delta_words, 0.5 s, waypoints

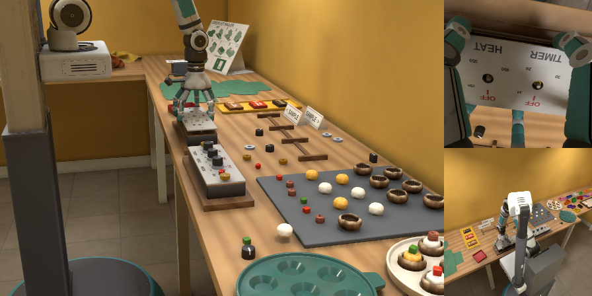R -93 458 1706, -2 100 -4, 55 4 83, 132, tips 0 -93 144, 72 -22 148, 51 76 145, -22 30 147, -75 -17 147. Base. Camera 528, 0 32 95, 100 1 0

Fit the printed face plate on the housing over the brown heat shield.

R down 4 tipaway 0 close 15t499512504i499502500m498495503r505495497l511492502 B500500500
